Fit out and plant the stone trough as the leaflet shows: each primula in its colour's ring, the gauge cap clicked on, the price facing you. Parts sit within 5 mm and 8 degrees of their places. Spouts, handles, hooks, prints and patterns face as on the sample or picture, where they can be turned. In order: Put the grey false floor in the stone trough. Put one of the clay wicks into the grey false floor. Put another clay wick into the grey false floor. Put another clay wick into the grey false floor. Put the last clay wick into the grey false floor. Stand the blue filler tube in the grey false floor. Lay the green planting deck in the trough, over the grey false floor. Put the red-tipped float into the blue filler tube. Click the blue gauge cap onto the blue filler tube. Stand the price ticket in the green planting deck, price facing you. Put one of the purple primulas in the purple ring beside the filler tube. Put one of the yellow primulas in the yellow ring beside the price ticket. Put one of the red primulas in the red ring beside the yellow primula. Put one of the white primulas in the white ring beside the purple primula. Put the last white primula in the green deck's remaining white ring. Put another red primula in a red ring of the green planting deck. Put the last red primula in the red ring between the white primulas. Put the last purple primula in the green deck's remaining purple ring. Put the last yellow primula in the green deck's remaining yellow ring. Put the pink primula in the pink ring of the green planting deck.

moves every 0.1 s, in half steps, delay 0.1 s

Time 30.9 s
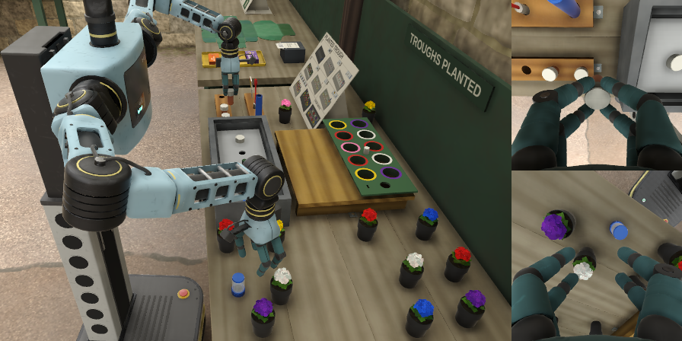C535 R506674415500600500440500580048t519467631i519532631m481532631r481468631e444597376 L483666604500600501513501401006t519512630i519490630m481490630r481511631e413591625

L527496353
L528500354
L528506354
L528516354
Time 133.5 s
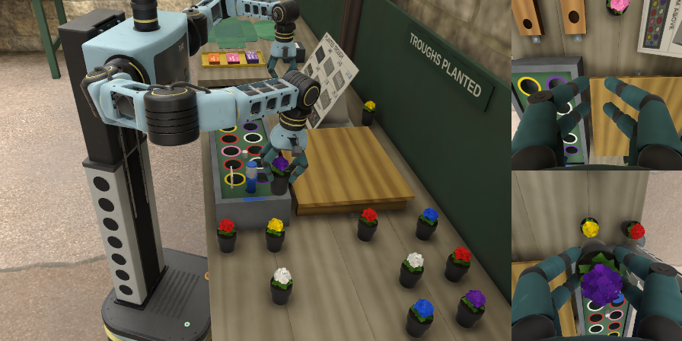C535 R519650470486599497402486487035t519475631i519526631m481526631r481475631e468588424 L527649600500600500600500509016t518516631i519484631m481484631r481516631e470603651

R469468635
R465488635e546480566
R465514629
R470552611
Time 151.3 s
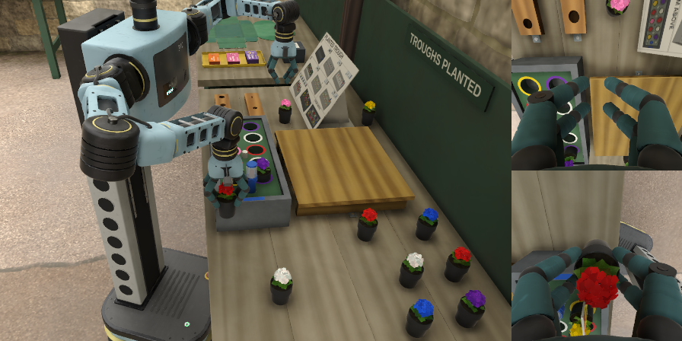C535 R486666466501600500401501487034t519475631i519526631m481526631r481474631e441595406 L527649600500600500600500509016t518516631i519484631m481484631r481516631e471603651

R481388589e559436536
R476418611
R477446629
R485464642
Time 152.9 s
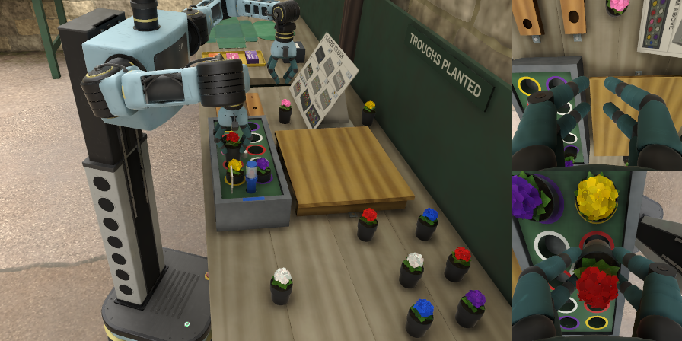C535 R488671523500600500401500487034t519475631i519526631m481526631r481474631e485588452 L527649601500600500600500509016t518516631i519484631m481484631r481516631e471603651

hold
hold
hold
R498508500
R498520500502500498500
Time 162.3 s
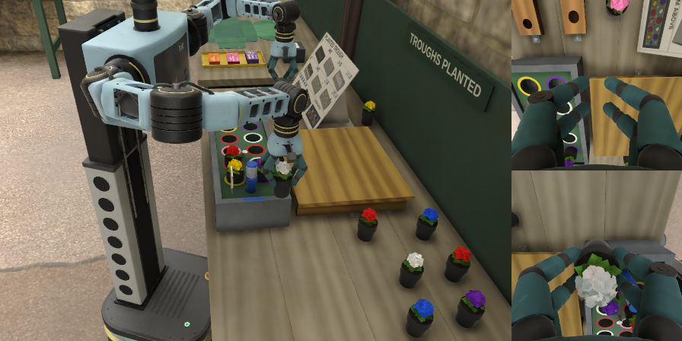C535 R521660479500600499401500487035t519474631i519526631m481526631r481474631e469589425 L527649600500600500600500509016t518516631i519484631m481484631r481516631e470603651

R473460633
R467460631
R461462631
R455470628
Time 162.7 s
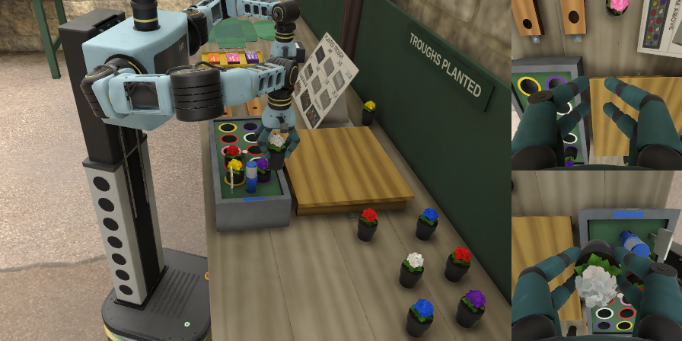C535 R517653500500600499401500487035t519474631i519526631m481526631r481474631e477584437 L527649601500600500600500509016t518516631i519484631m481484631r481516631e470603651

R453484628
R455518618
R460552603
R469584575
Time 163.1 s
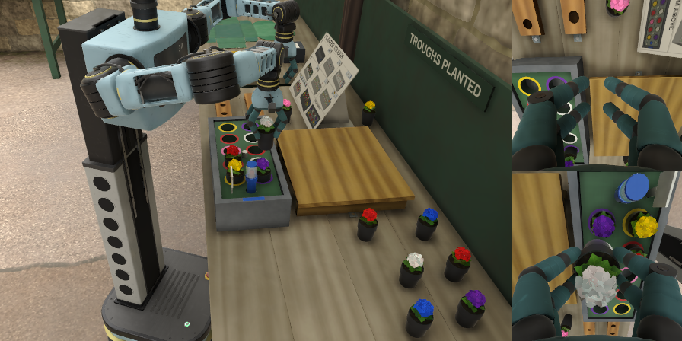C535 R510655520500600499401500487035t519474631i519526631m481526631r481474631e483583450 L527649601500600500600500509016t518516631i519484631m481484631r481516631e471603651

R478600547
R487590524
R492570510
R496542502
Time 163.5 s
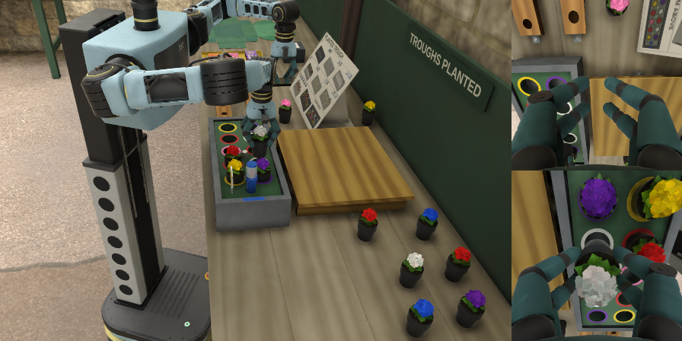C535 R508669526500600500401500487035t519474631i519526631m481526631r481474631e486590457 L527649600500600500600500509016t518516631i519484631m481484631r481516631e471603651

hold
R498508498500500500500
hold
hold
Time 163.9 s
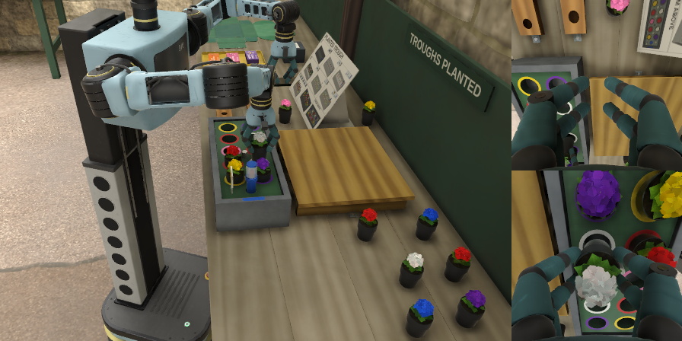C535 R508672526500600500401500487035t519474631i519526631m481526631r481474631e487591457 L527649601500600500600500509016t518516631i519484631m481484631r481516631e471603651

hold
hold
hold
R496498498
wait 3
R498508498
R498520496498502500500
R498536496
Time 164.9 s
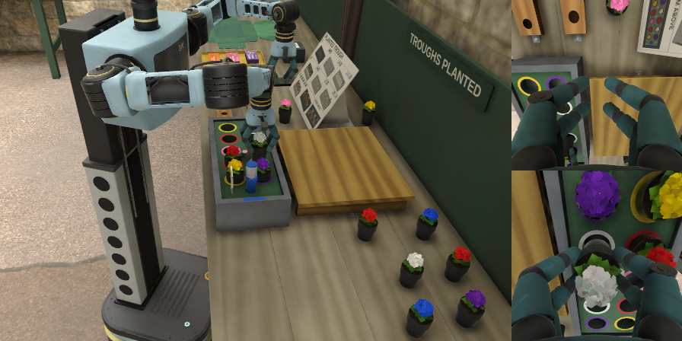C535 R508672526500600500401500487035t519474631i519526631m481526631r481474631e487592457 L527649601500600500600500509016t518516631i519484631m481484631r481516631e471603651

R498546498
R498548498
R498542498
R496526498e502506506
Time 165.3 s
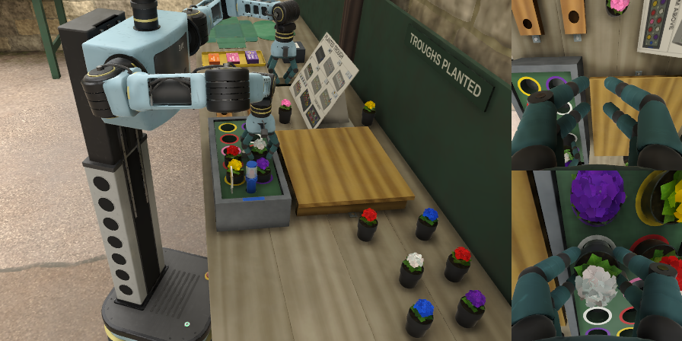C535 R508679526499600499401499488035t519474631i519526631m481526631r481474631e488596459 L527649601500600500600500509016t518516631i519484631m481484631r481516631e471603651

R496514500
hold
hold
hold
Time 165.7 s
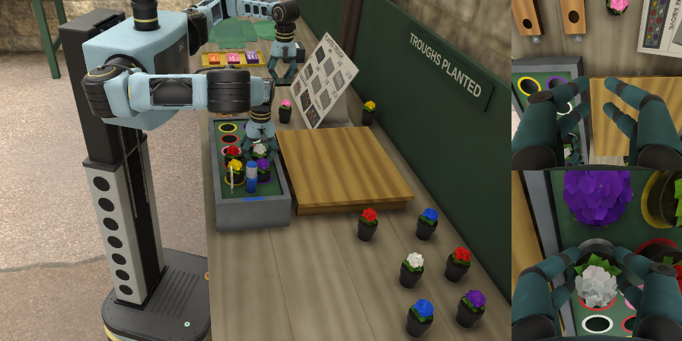C535 R508682526500600499401500488035t519474631i519526631m481526631r481474631e488596459 L527649600500600500600500509016t518516631i519484631m481484631r481516631e471603651

Rt499506499i500490498m500490498r500509498
Rt500502499i500497499m500497499r500503499
R498498498t500499500i500501500m500501500r500499500
Rt500497500i500503500m500503500r500497500
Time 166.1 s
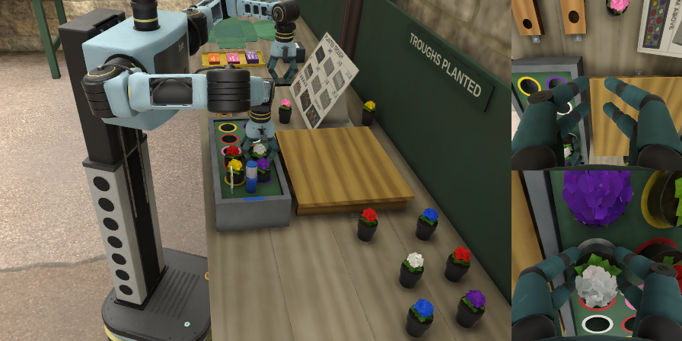C535 R508682526500600499401500488037t519474631i519527631m481527631r481474631e488596459 L527649600500600500600500509016t518516631i519484631m481484631r481516631e471603651

Rt500495500i500505500m500505500r500495500
Rt500487500i500513500m500513500r500487500
Rt500489500i500511500m500510500
Rt500493500i500507500r500492500
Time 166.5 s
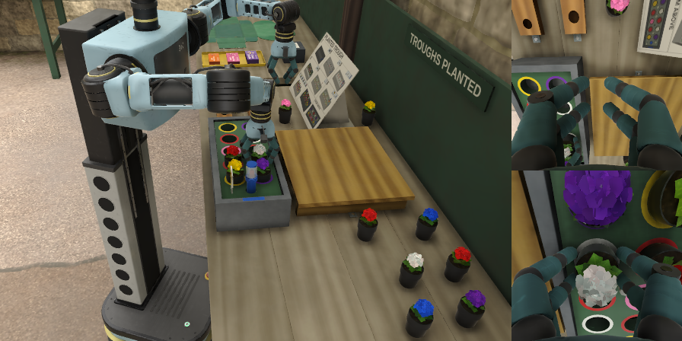C535 R508682526500600499401500488054t519465631i519535631m481535631r481466631e488596459 L527649601500600500600500509016t518516631i519484631m481484631r481516631e471603651

Rm500502500r500497500
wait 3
R498496498
R498490498
R498478498
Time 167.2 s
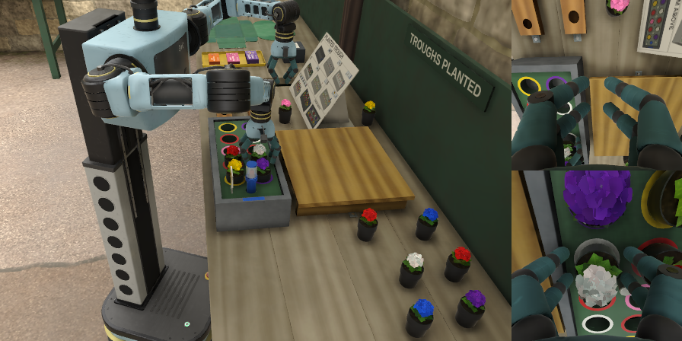C535 R508682526500600499401500488062t519461631i519539631m481539631r481461631e488595459 L527649601500600500600500509016t518516631i519484631m481484631r481516631e471603651

R496458500
R496436500
R496418500
R498410498
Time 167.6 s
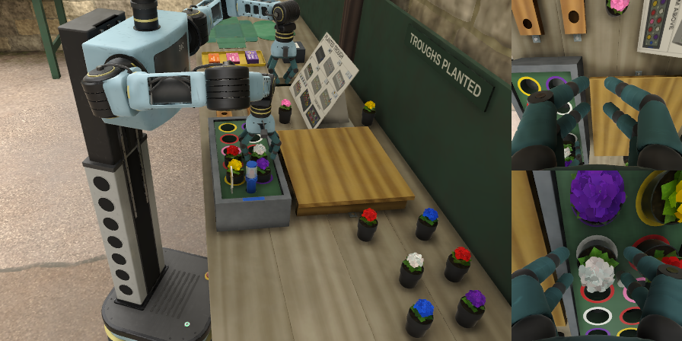C535 R508675526500600499401500488062t519461631i519539631m481539631r481461631e487591458 L527649601500600500600500509016t518516631i519484631m481484631r481516631e471603651

R498420498
R498438498
R498462498
hold
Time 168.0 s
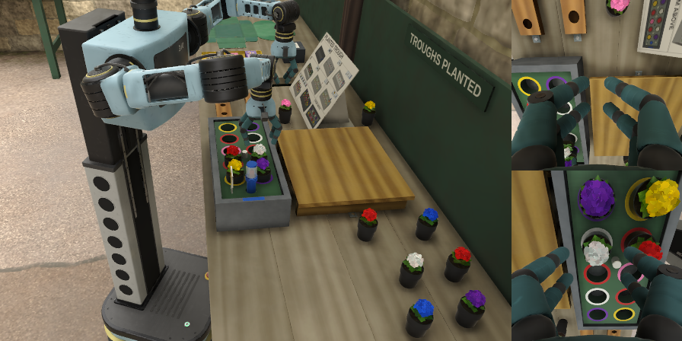C535 R508664526500600499401500488062t519461631i519539631m481539631r481461631e486587456 L527649601500600500600500509016t518516631i519484631m481484631r481516631e471603651

hold
hold
hold
hold
B501498505
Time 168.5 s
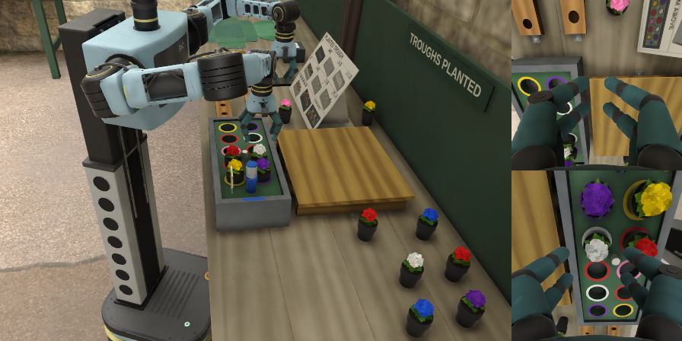C535 R508661526500600499401500488062t519461631i519539631m481539631r481461631e485586456 L527649601500600500600500509016t518516631i519484631m481484631r481516631e471603651

B502495515
B503490525
R496500498 B505487535
B506483544
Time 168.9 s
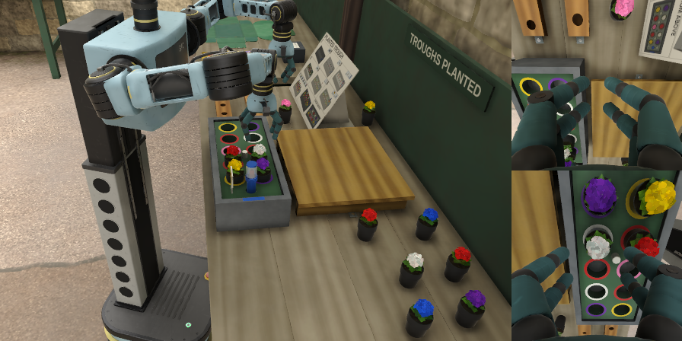C535 R508661528500600499402499483062t519461631i519539631m481539631r481461631e491586456 L523649603500600500599501515016t518516631i519484631m481484631r481516631e463603651

B508480552
B509478559
B510476566
B511474572
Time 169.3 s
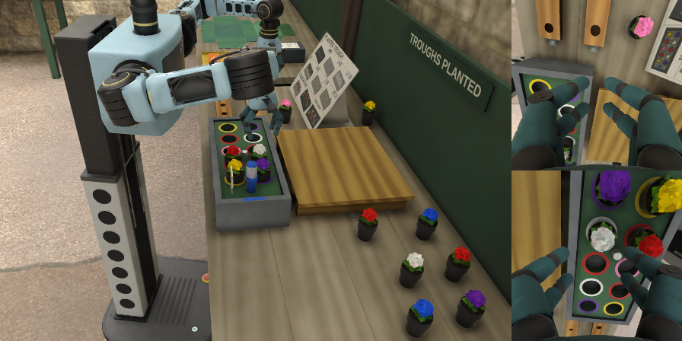C535 R509661532500600499405500469062t519461631i519539631m481539631r481461631e501586459 L513649609500600500596500529016t518516631i519484631m481484631r481516631e448603648

B512472575
B512472577
B512471579
B512471579
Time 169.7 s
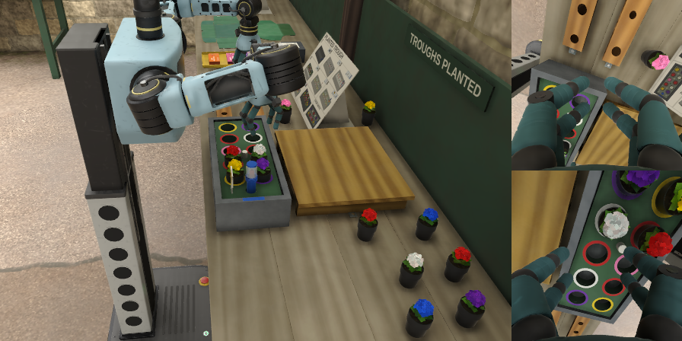C535 R509661540500600499416500445062t519461631i519539631m481539631r481461631e522586469 L493649616500600500585500552016t518516631i519484631m481484631r481516631e417603635

B512472577
B511473574
B511474569
B510476564
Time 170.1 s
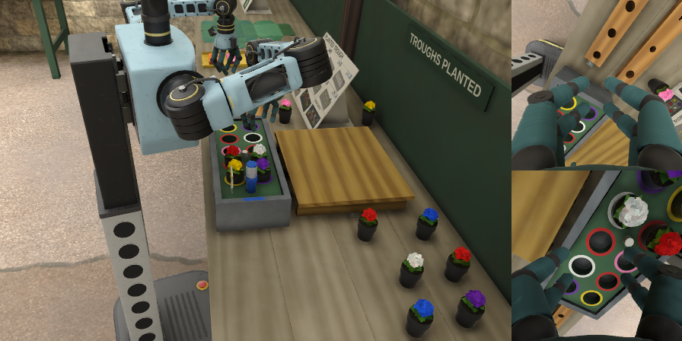C535 R507661547500600499431500427062t519461631i519539631m481539631r481461631e536586481 L474649617500600500571500571016t518516631i519484631m481484631r481516631e396603618

B508479557
B507482550
B506485541
B505488531
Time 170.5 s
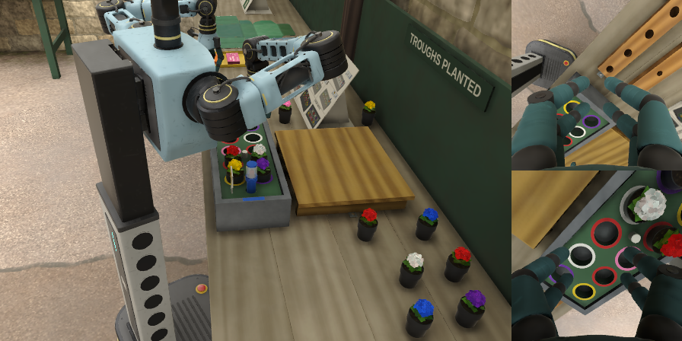C535 R504661552501600499444500417062t519461631i519539631m481539631r481461631e543586491 L460649615500600500558500582016t518516631i519484631m481484631r481516631e384603604

B503492521
B501496512
hold
hold
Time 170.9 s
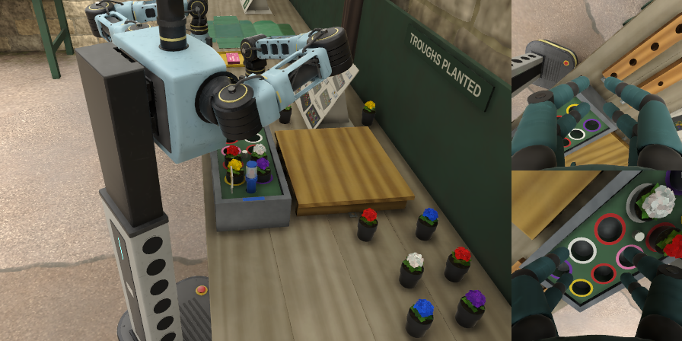C535 R503661554501600499449500414062t519461631i519539631m481539631r481461631e545586493 L456649614500600500553500585016t518516631i519484631m481484631r481516631e381603600

hold
hold
hold
R510494483500502500500
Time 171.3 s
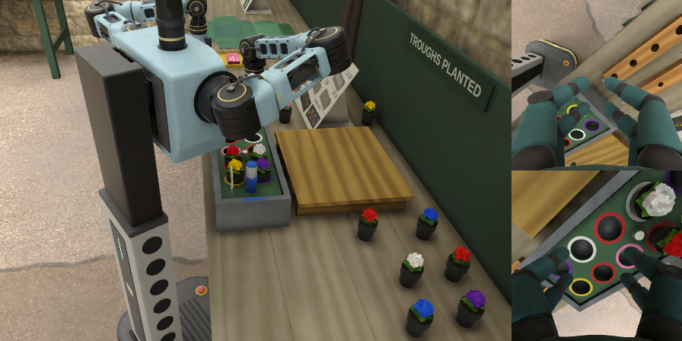C535 R503661554501600499449500414062t519461631i519539631m481539631r481461631e545586493 L456649614500600500553500585016t518516631i519484631m481484631r481516631e381603601

R523490467500506500500
R544492442501512502500
R564496418500518503500
R580502399500520503500
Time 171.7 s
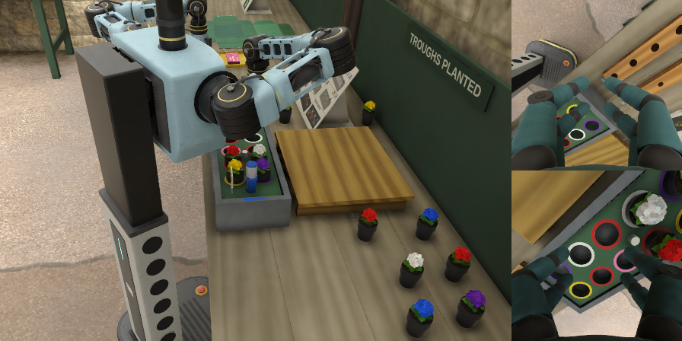C535 R508660548500600500446500416062t519461631i519539631m481539631r481461631e550584485 L456649614500600499553500585016t518516631i519484631m481484631r481516631e381603600

R588506389498522504500
R589510383498524504500
R589512383498524504500
R590514382498524504500e523510356
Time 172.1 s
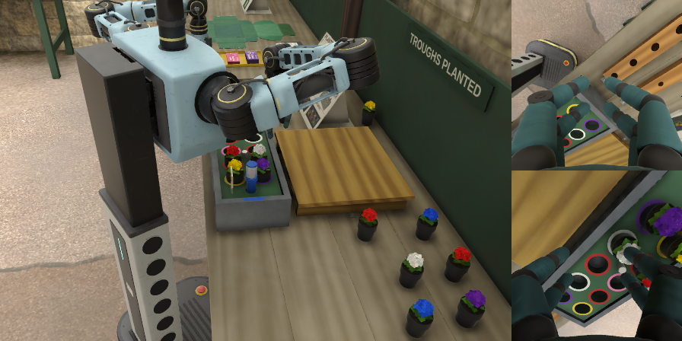C535 R522662531498600500436498423062t519461631i519539631m481539631r481461631e559585464 L456649614500600499553500585016t518516631i519484631m481484631r481516631e381603600

R590516382498524504500
R590516382497526502500
R590516382497526502500
R590516382497524502500
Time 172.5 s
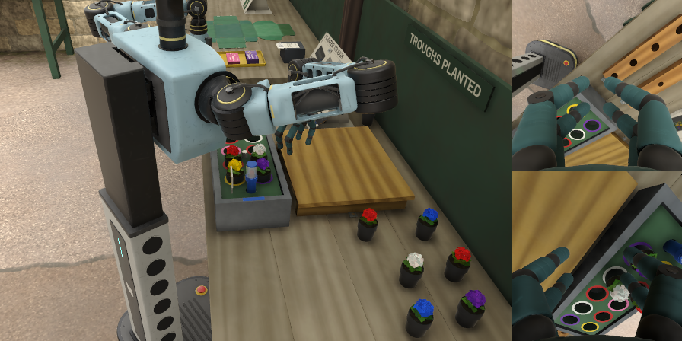C535 R537664513496600500426497433062t519461631i519539631m481539631r481461631e560588439 L456649614500600499553501585016t518516631i519484631m481484631r481516631e381603600

R590516382497524502500
R592516381497524502500
R592516381497524502500
R592516381495524503500
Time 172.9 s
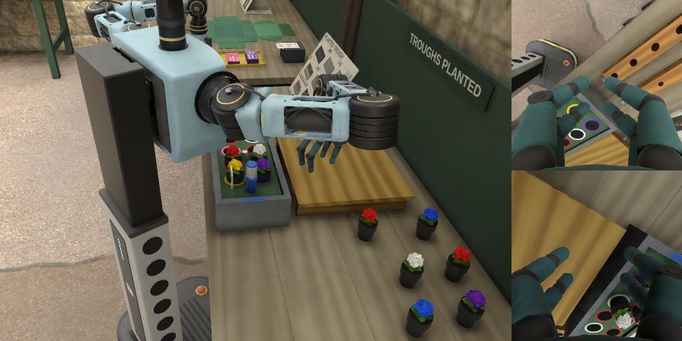C535 R551666495493600500418495444062t519461631i519539631m481539631r481461631e553596417 L456649614500600499553500585016t518516631i519484631m481484631r481516631e381603600

R592516381495524503500
R592516381495524503500
R592516381497526502500
R592516381497526502500
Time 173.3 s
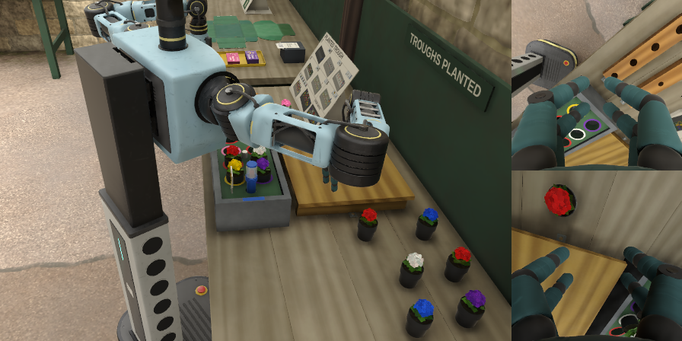C535 R566669476491600500411492455062t519461631i519539631m481539631r481461631e544602404 L456649614500600500553500585016t518516631i519484631m481484631r481516631e381603600

R592516381494524502500
R592518381494524502500
R593518382494524502500
R593520382494524502500
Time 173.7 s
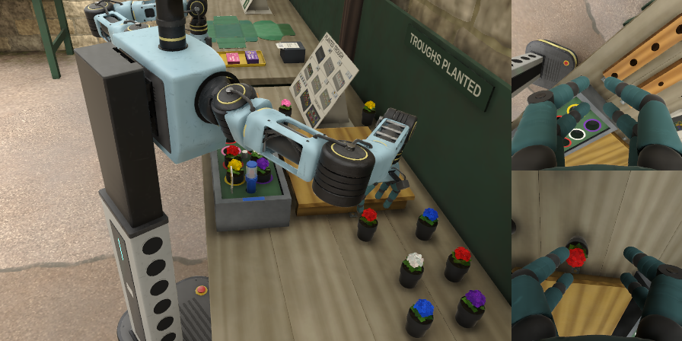C535 R579671460489599499406489467062t519461631i519539631m481539631r481461631e539605400 L456649614500600500553500585016t518516631i519484631m481484631r481516631e381603600

R592524384495524503500
R586530390496524501500
R579534397496522501500
R559536421497516500500
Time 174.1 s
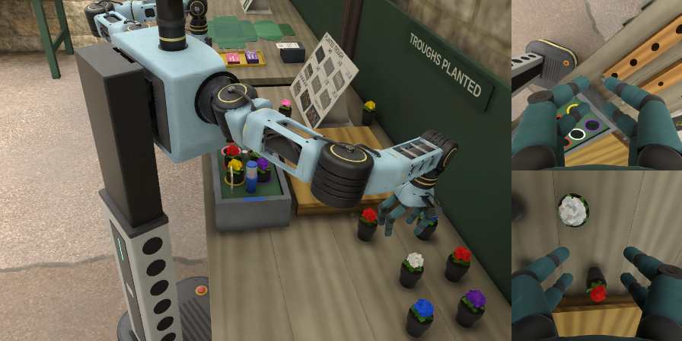C535 R595676440486599499403486481062t519461631i519539631m481539631r481461631e540605401 L456649614500600500553500585016t518516631i519484631m481484631r481516631e381603600

R541534447497510500500
R521526471
R510514486
hold
